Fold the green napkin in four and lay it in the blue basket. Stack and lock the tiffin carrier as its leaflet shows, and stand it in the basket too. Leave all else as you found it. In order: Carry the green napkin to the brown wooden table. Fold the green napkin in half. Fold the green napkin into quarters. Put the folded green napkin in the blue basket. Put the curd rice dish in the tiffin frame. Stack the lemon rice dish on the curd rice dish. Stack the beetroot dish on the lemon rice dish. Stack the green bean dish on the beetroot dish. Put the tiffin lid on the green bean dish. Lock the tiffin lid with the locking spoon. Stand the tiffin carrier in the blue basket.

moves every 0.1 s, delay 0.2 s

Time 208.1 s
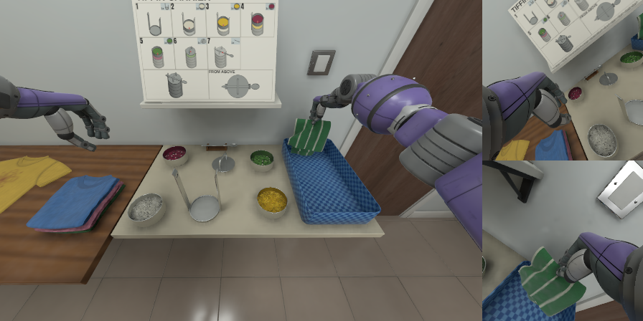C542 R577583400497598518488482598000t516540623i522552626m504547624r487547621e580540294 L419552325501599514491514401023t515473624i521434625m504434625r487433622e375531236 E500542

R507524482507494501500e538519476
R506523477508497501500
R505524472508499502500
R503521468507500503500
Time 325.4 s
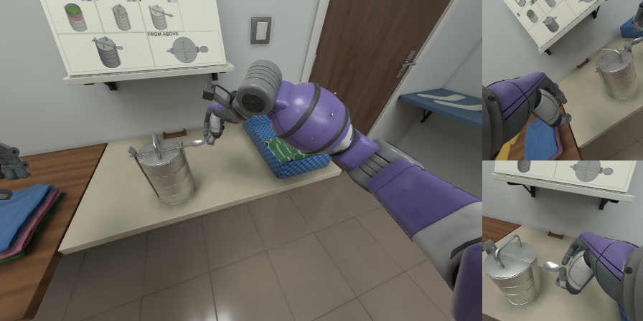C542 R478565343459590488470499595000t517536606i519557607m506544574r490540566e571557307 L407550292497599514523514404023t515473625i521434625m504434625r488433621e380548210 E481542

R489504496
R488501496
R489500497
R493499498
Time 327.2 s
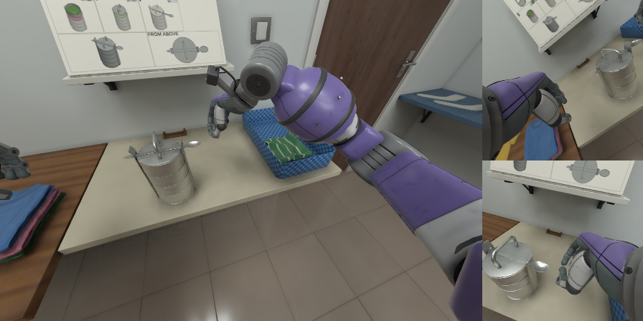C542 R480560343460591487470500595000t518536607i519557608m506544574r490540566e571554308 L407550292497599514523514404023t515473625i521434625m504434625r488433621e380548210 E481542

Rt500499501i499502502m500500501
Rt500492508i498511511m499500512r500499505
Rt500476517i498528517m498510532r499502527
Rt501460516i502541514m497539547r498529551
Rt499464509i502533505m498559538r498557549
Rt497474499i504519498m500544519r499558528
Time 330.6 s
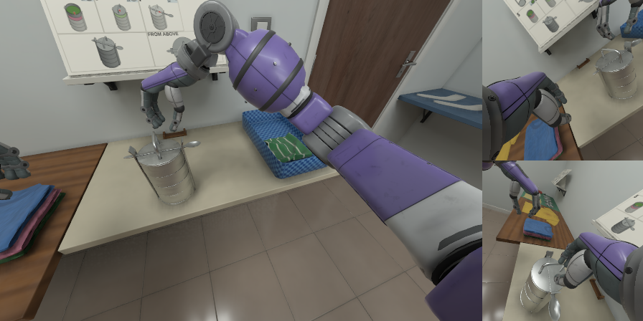C542 R454547334482598489402483509025t515527624i521567625m504567625r487568622e543543314 L407550292497599514523514404023t515473625i521434625m504434625r488433621e380548210 E481542

R488504496506482499500
R489505496505484499500
R491506496504486500500
R494505497503490500500
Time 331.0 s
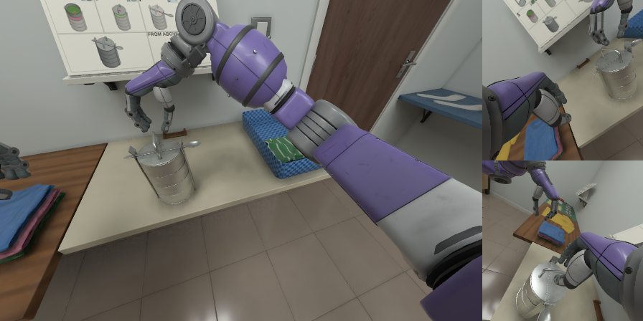C542 R449548332486599493403485481026t515526624i521567625m504568625r487568622e535541314 L407550292497599514523514404023t515473625i521434625m504434625r488433621e380548210 E481542

hold
R500500500501499500500
hold
hold
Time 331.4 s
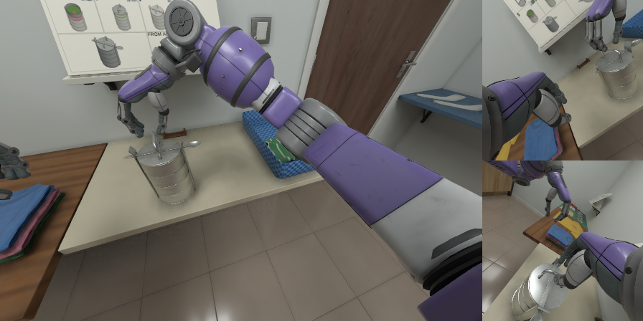C542 R447550331487599495406486469026t515526624i521567625m504568625r487568622e532540313 L407550292497599514523514404023t515473625i521434625m504434625r488433621e380548210 E481542

hold
R500506500500499500500
R499511501500497500500
R499517502500496500500
R499519501500495500500t500502500i500498500m500498500r500497500e498505500
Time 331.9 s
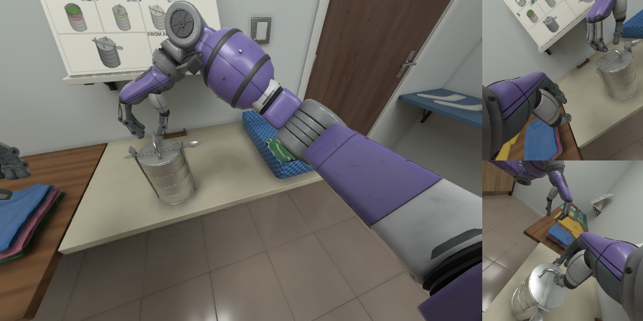C542 R447552331487599496407486467026t515526624i521567625m504568625r487568622e532541313 L407550292497599514523514404023t515473625i521434625m504434625r488433621e380548210 E481542

R499519501500495500500t500504500i500496500m500496500r500495500
R500514501500496500500r500495500
R500507500t500503500i500496500m500496500r500495500
R500502500t500503500i500496500m500496500r500495500
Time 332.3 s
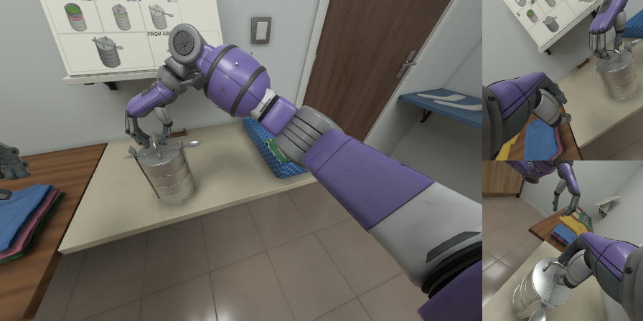C542 R447559332487599494409486461020t515529624i521564625m504564625r487563622e531544312 L407550292497599514523514404023t515473625i521434625m504434625r488433621e380548210 E481542

Ri500496500m500496500r500495500
Rt500503500i500496500m500496500r500495500
Rt500503500i500496500m500496500r500495500
Rt500503500i500496500m500496500r500495500
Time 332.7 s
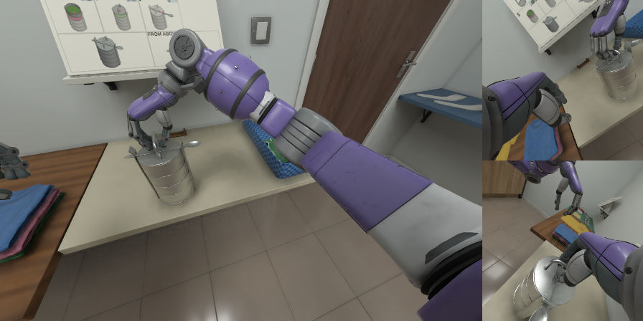C542 R447560332487599494409486461012t515532624i521559625m504560625r487558622e531544312 L407550292497599514523514404023t515473625i521434625m504434625r488433621e380548210 E481542

Rt500503500i500496500m500496500r500495500
Rt500503500i500495500m500496500
Rt500504500i500495500m500496500
Ri500496500m500496500
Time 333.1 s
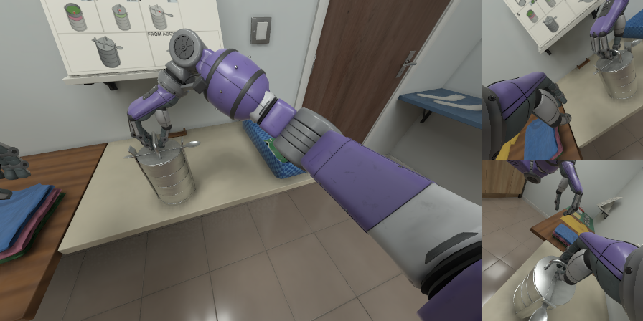C542 R447560332487599494409486461004t516536624i521555625m504555625r487552622e531544312 L407550292497599514523514404023t515473625i521434625m504434625r488433621e380548210 E481542

Rt499504500m500497500
Rt499504500
R500495500t500504500
R500488500t501504499i499496499m500499500
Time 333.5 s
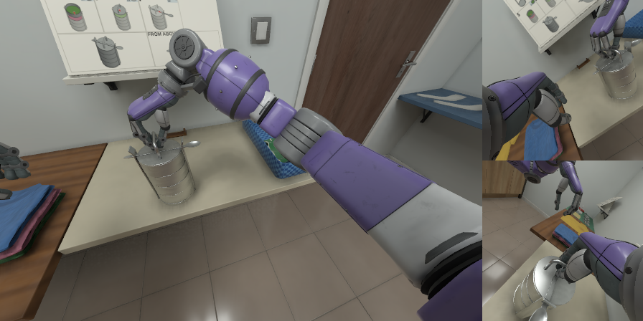C542 R447560332487599494409486461000t515540624i521552626m504551625r487551622e531544312 L407550292497599514523514404023t515473625i521434625m504434625r488433621e380548210 E481542

R500479500t502517493i499488495m500495497
R500472500t504531483i498479490m501490495r500496500
R499462500t506542474i497473485m501488493r501492496
R499452499i497475486m500490494r502491496
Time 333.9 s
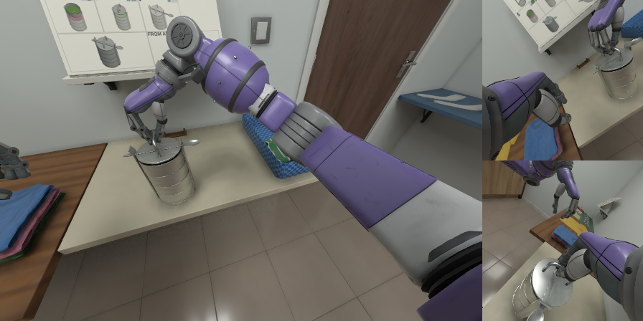C542 R447553332488599494409486461000t515541624i522550625m505549624r487552623e530540312 L407550292497599514523514404023t515473625i521434625m504434625r488433621e380548209 E481542

R500450499m500490494r502491496
R501455500t506539476i497474486r501494497
R501467499t505539476
R501479499
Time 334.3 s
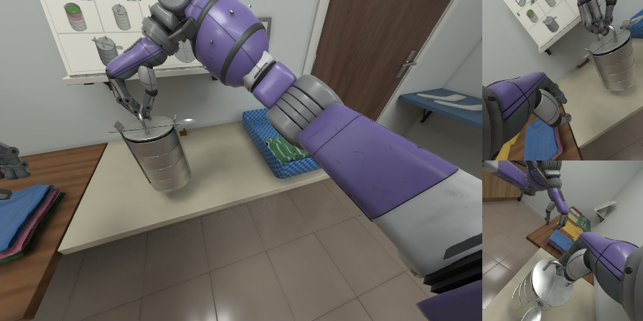C542 R447535332487599494409486461000t516542623i521551625m505546623r488547621e526528312 L407550292497599514523514404023t515473625i521434625m504434625r488433621e380548209 E481542

R500487499
hold
hold
hold
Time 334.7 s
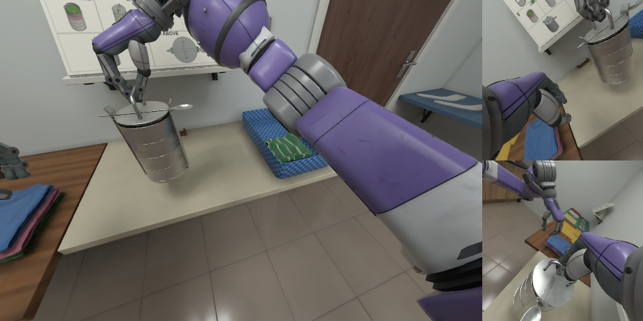C542 R447530332487599494409486461000t516542623i521551626m504546623r487547621e524524311 L407550292497599514523514404023t515473625i521434625m504434625r488433621e380548209 E481542

hold
R501496500
hold
hold
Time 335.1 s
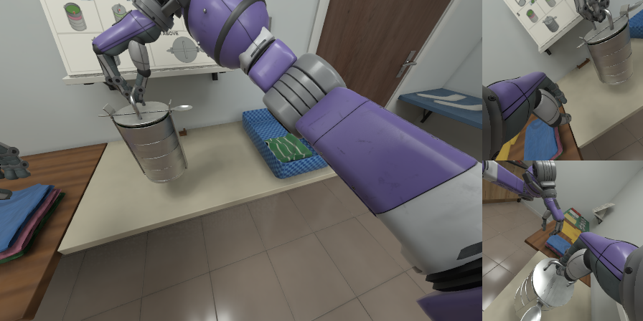C542 R447530332487599494409486461000t516542623i521551626m504546623r487547621e524524311 L407550292497599514523514404023t515473625i521434625m504434625r488433621e380548209 E481542

hold
Rt504538476i497473485r501496499
hold
hold
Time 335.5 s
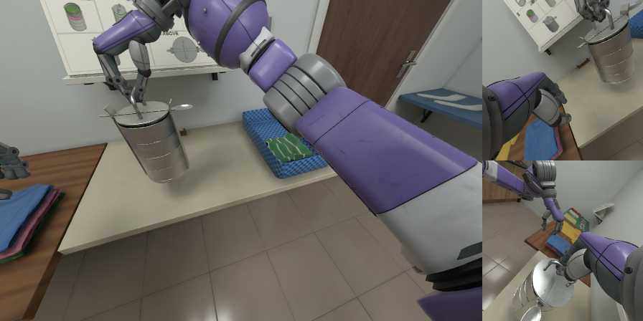C542 R447530332487599494409486461000t516542623i521551626m504546623r487548621e524524311 L407550292497599514523514404023t515473625i521434625m504434625r488433621e380548209 E481542

Rr502494497
hold
hold
hold
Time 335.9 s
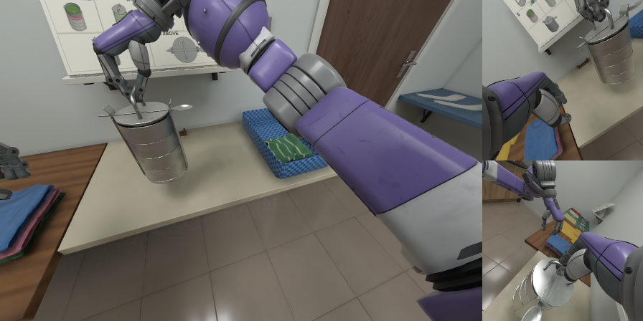C542 R447530332487599494409486461000t515543623i521551626m504546623r488547622e524524311 L407550292497599514523514404023t515473625i521434625m504434625r488433621e380548209 E481542

hold
Rt504538477m501491494r501496498
hold
hold
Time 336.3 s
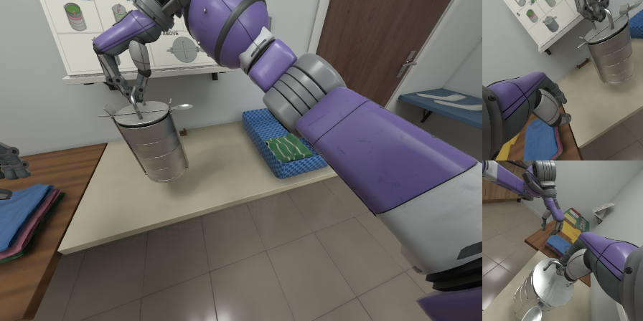C542 R447530332487599494409486461000t515543623i521551626m504546623r488547621e524524311 L407550292497599514523514404023t515473625i521434625m504434625r488433621e380548209 E481542

hold
B500499501
B501495502
B503488504
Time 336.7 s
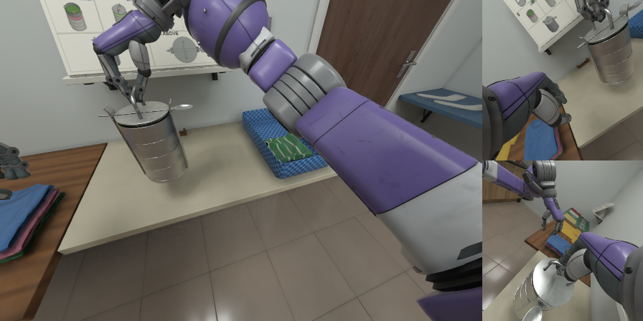C542 R447530332487599494409486461000t515543623i521551626m504546623r488547621e524524311 L407550292497599514523514404023t515473625i521434625m504434625r488433621e381548209 E481542

B504480506
B506474509
B507469511
B507467511
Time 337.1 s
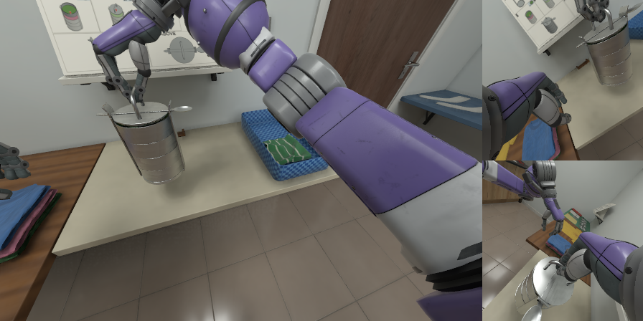C542 R447530332487599494409486461000t515543623i521551626m504546623r488547621e524524311 L407550292497599514523514404023t515473625i521434625m504434625r488433621e381548210 E481542

B507466511
B507468511
B506471511
B505476509
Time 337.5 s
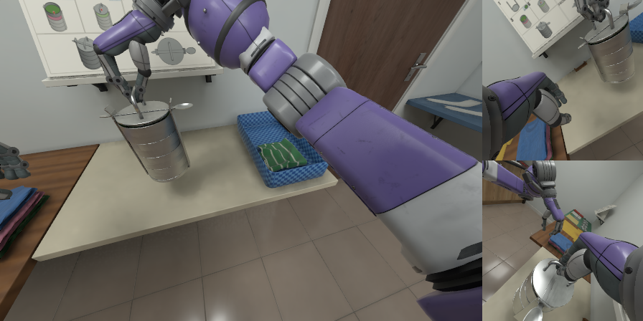C542 R447530332487599494409486461000t515543623i521551626m504546623r488547621e524524311 L407550292497599514523514404023t515473625i521434625m504434625r488433621e380548209 E481542

B504481507
Rt503537477m502490493 B503488504
B501495501
B500499500
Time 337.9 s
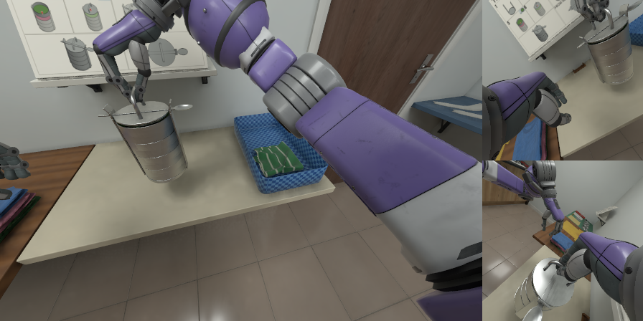C542 R447530332487599494409486461000t515543623i521551625m504546623r488547621e524524311 L406550292497599514523514404023t515473625i521434625m504434625r488433621e380548209 E481542

B500499501
B501498501
B501496501
B501495501
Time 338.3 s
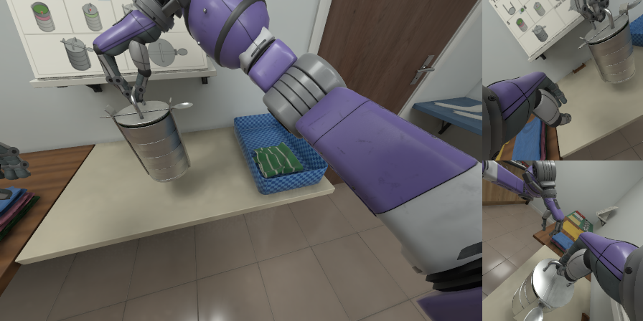C542 R447530332487599494409486461000t515543623i521551625m504545623r488547621e524524311 L407550292497599514523514404023t515473625i521434625m504434625r488433621e381548210 E481542

B501494502
B501494502
B501493503
B502492503
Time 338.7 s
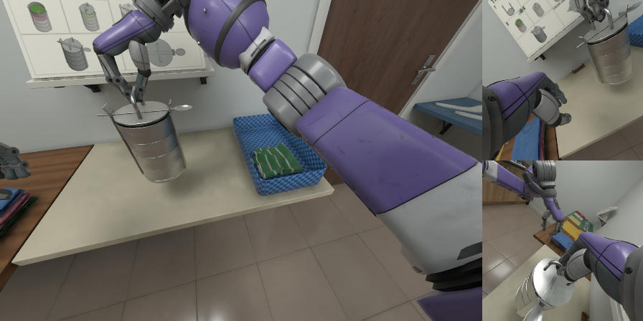C542 R447530332487599494409486461000t515543623i521550625m504545622r488547621e524524311 L407550292497599514523514404023t515473625i521434625m504434625r488433621e380548209 E481542

B502491503
B502491503
B502490503
B502490503
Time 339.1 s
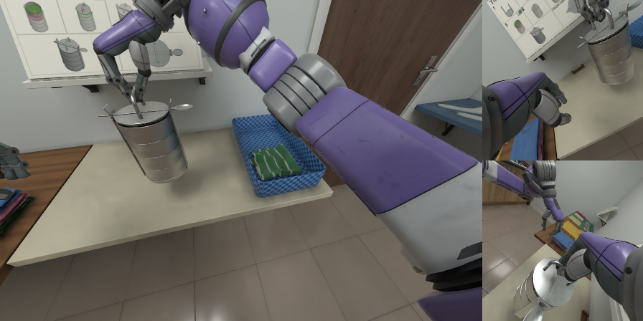C542 R447530332487599494409486461000t515543623i521550625m504545623r488547621e524524311 L407550292497599514523514404023t515473625i521434625m504434625r488433621e380548209 E481542

B502490504
Rt504536478 B502489504
B502489504
B502489503
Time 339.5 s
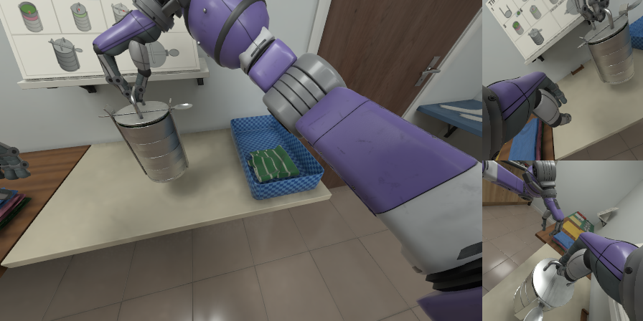C542 R447530332487599494409486461000t515543623i521550625m504545623r488547621e524524311 L407550292497599514523514404023t515473625i521434625m504434625r488433621e381548209 E481542

B502490503
B502490504
B503490504
B502490503
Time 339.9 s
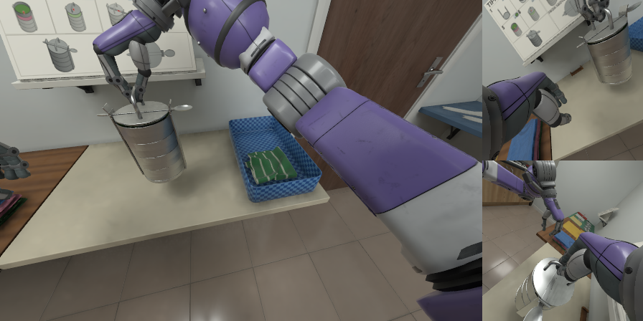C542 R447530332487599494409486461000t515543623i521550625m504545622r488547621e524524311 L407550292497599514523514404023t515473625i521434625m504434625r488433621e381548209 E481542

B502491503
B502492503
B502492503
B501493502
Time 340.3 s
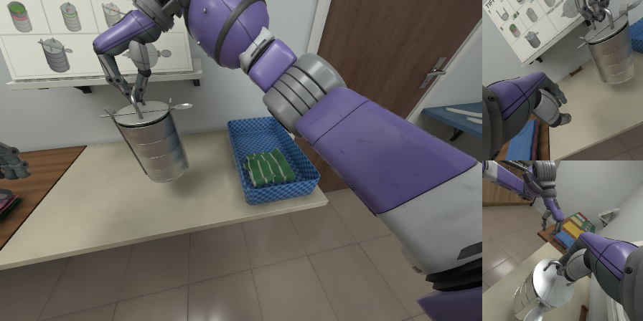C542 R447530332487599494409486461000t515543623i521550625m504545622r488547621e524524311 L407550292497599514523514404023t515473625i521434625m504434625r488433621e380548209 E481542

B501494502
B501495502
B501495502
B501496501
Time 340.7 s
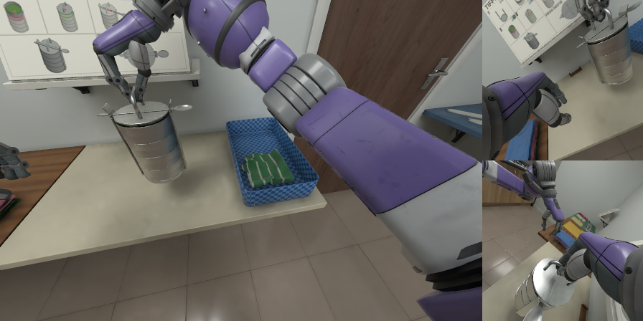C542 R447530332487599494409486461000t515543623i521550625m504545622r488547621e524524311 L407550292497599514523514404023t515473625i521434625m504434625r488433621e380548209 E481542

hold
B500499500
hold
hold
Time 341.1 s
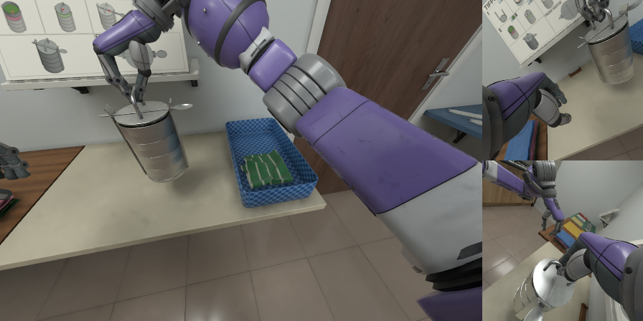C542 R447530332487599494409486461000t515543623i521550625m504545622r488547621e524524311 L407550292497599514523514404023t515473625i521434625m504434625r488433621e380548209 E481542

B500499501
Rt503536479i497473485m502489493r500496498
B501498501
hold
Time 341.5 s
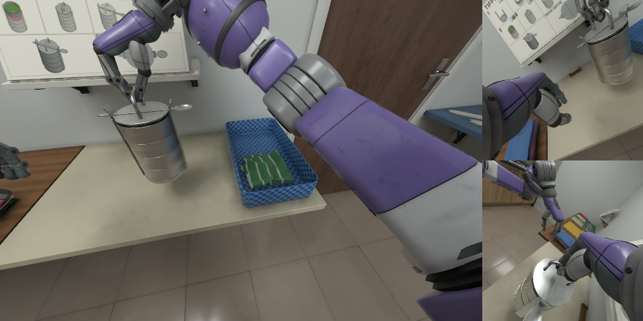C542 R447530332487599494409486461000t515543623i521550625m504545622r488547621e524524311 L407550292497599514523514404023t515473625i521434625m504434625r488433621e380548209 E481542

B500498500
B500498500
B501497501
B501497502
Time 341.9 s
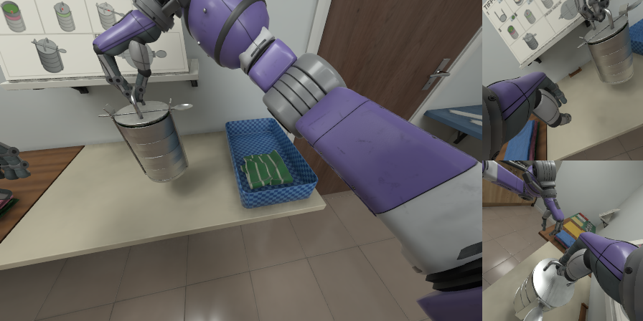C542 R447530332487599494409486461000t515542623i521550625m504545623r487547621e524524311 L407550292497599514523514404023t515473625i521434625m504434625r488433621e380548209 E481542

B501497501
B501496501
B501496501
B500496502
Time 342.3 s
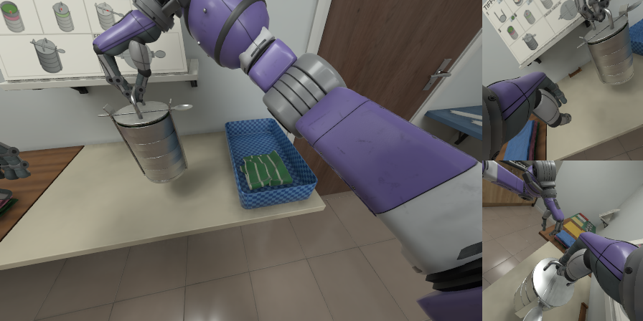C542 R447530332487599494409486461000t515543623i521550625m504545623r487547621e524524311 L407550292497599514523514404023t515473625i521434625m504434625r488433621e381548209 E481542

B500496502
B501495502
B501495501
B501495501
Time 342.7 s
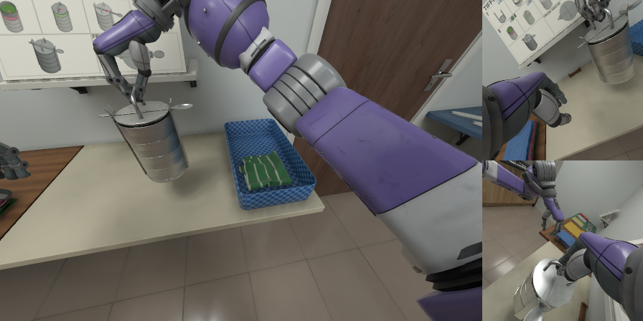C542 R447530332487599494409486461000t515543623i521550625m504545623r487547621e524524311 L407550292497599514523514404023t515473625i521434625m504434625r488433621e381548210 E481542

B501495502
B501495502
B501495502
B501495502
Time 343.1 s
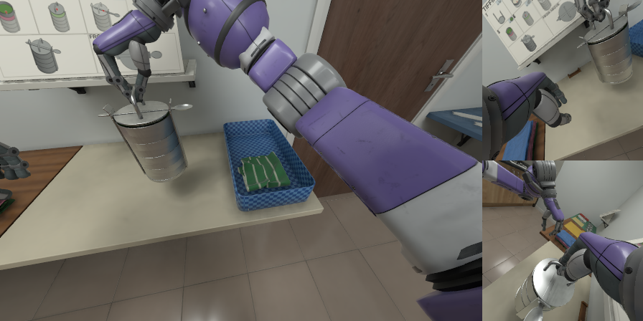C542 R447530332487599494409486461000t515543623i521550625m504545623r487547621e524524311 L407550292497599514523514404023t515473625i521434625m504434625r488433621e380548209 E481542

B501495502
B501494502
B502494502
B502495502
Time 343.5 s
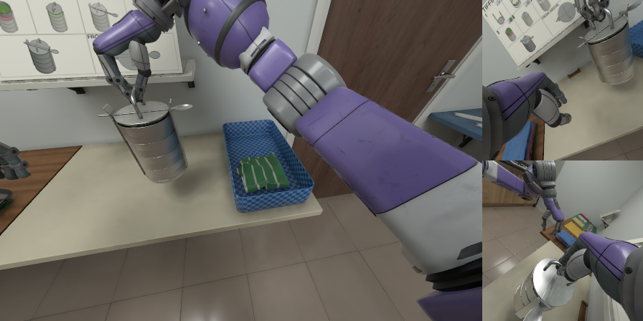C542 R447530332487599494409486461000t515543623i521550625m504545623r487547621e524524311 L407550292497599514523514404023t515473625i521434625m504434625r488433621e381548209 E481542

B501495501
B501495501
B501495502
B501495502
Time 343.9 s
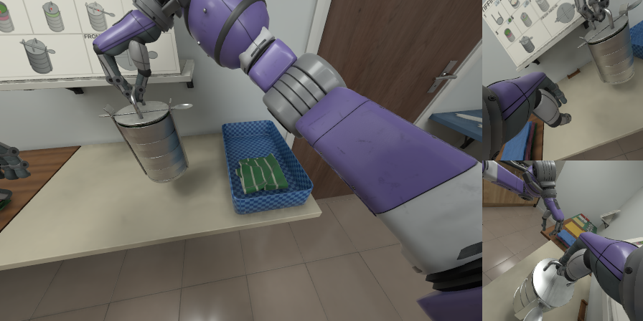C542 R447530332487599494409486461000t515543623i521550625m504545623r487547621e524524311 L407550292497599514523514404023t515473625i521434625m504434625r488433621e381548209 E481542

Rt502535480m502489492 B501495502
B501495502
B501495501
B501496501
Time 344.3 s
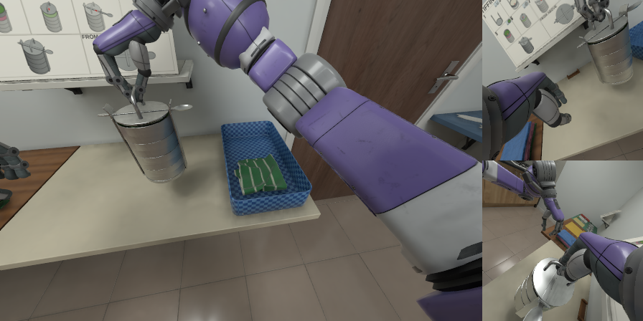C542 R447530332487599494409486461000t515542623i521550625m504545622r487547621e524524311 L407550292497599514523514404023t515473625i521434625m504434625r488433621e380548209 E481542

B501496501
B500496502
B500496501
B501497501
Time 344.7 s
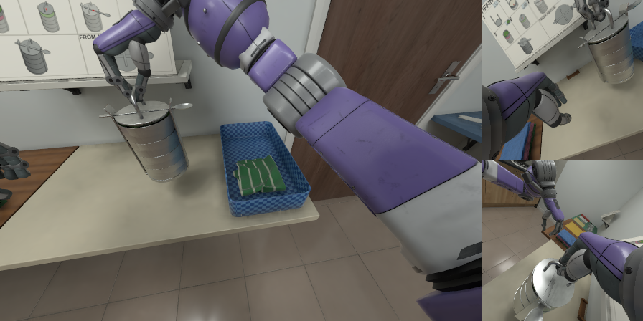C542 R447530332487599494409486461000t515542623i521550625m504545622r487547621e524524311 L407550292497599514523514404023t515473625i521434625m504434625r488433621e381548209 E481542

B501497501
hold
B500498501
B500498501
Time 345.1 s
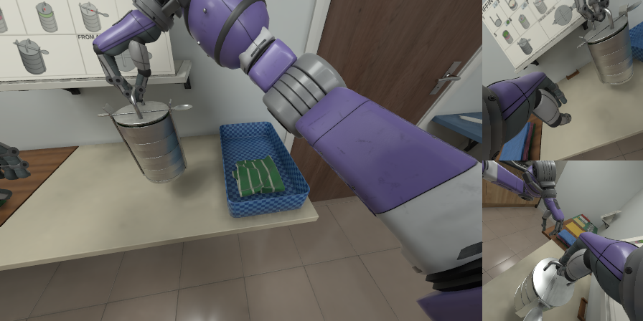C542 R447530332487599494409486461000t515542623i521550625m504545622r487547621e524524311 L407550292497599514523514404023t515473625i521434625m504434625r488433621e380548209 E481542

hold
B501499500
hold
B500499500
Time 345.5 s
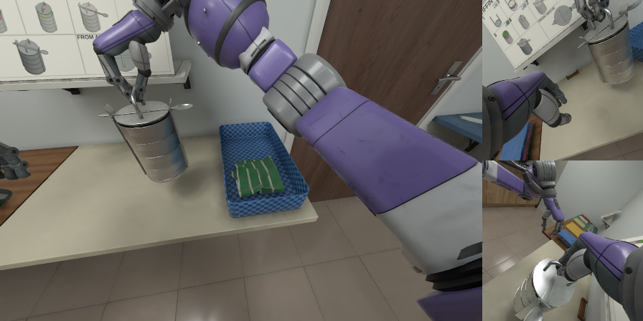C542 R447530332487599494409486461000t515542623i521550625m504545622r487547621e524524311 L407550292497599514523514404023t515473625i521434625m504434625r488433621e380548209 E481542

B500498501
B501495502
B502492503
B502492503
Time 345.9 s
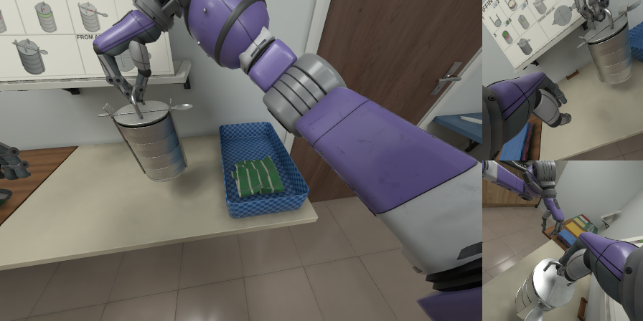C542 R447530332487599494409486461000t515542623i521550625m504545622r487547621e524524311 L407550292497599514523514404023t515473625i521434625m504434625r488433621e381548210 E481542

hold
hold
hold
hold
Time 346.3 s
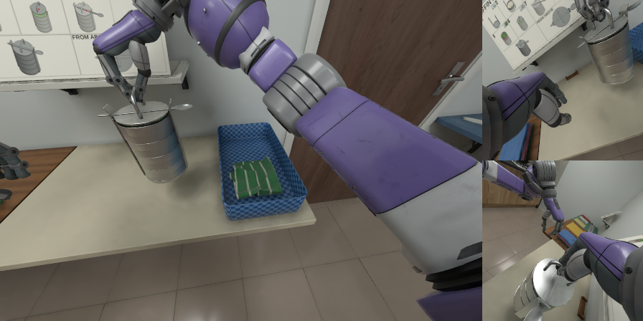C542 R447530332487599494409486461000t515542623i521550625m504545622r487547621e524524311 L406550292497599514523514404023t515473625i521434625m504434625r488433621e380548209 E481542

hold
hold
hold
hold
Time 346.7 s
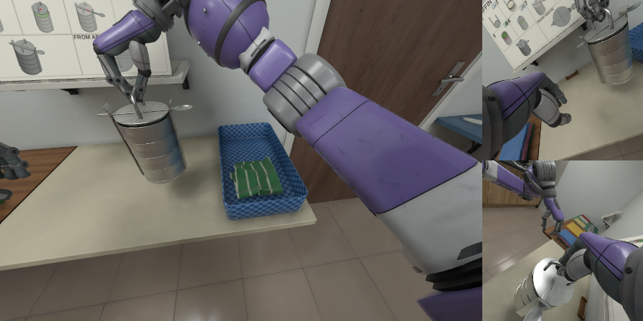C542 R447530332487599494409486461000t515542623i521550625m504545622r487547621e524524311 L407550292497599514523514404023t515473625i521434625m504434625r488433621e380548209 E481542

hold
hold
hold
hold
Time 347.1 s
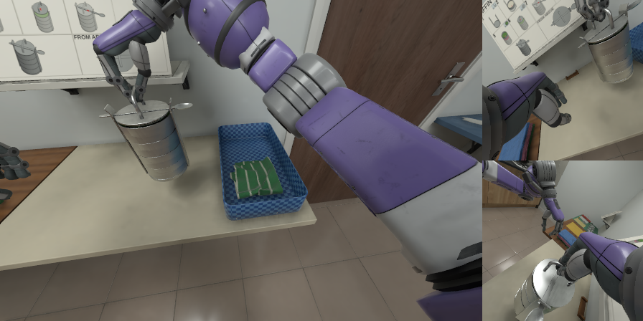C542 R447530332487599494409486461000t515542623i521550625m504545622r487547621e524524311 L407550292497599514523514404023t515473625i521434625m504434625r488433621e380548209 E481542

hold
hold
hold
hold
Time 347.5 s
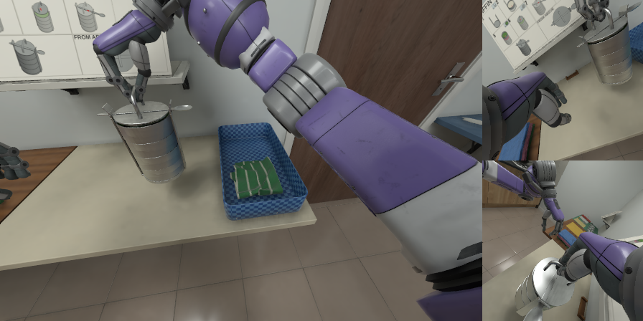C542 R447530332487599494409486461000t515542623i521550625m504545622r487547621e524524311 L407550292497599514523514404023t515473625i521434625m504434625r488433621e380548209 E481542

hold
hold
hold
hold
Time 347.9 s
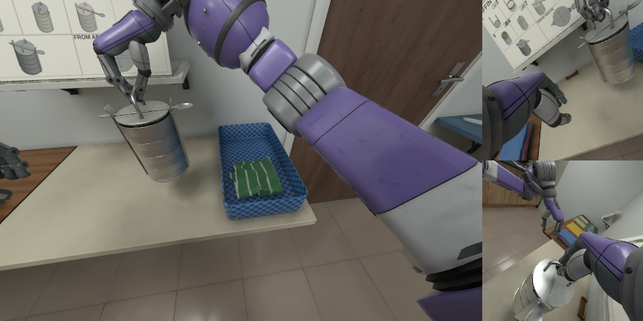C542 R447530332487599494409486461000t515542623i521550625m504545622r487547621e524524311 L407550292497599514523514404023t515473625i521434625m504434625r488433621e380548209 E481542

hold
hold
hold
hold
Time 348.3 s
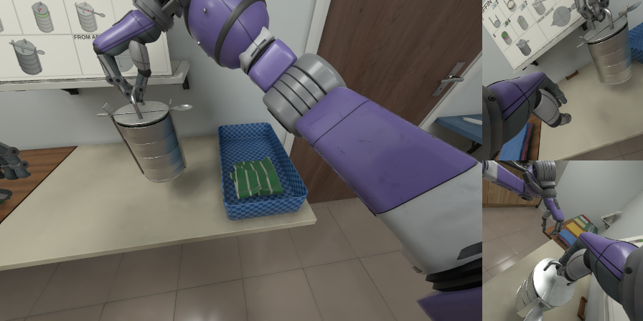C542 R447530332487599494409486461000t515542623i521550625m504545622r487547621e524524311 L407550292497599514523514404023t515473625i521434625m504434625r488433621e380548209 E481542

Ri497472484m501489493r501496498
hold
R502496500500501500500
R504496501500502500500t505535480m500493496r502494497
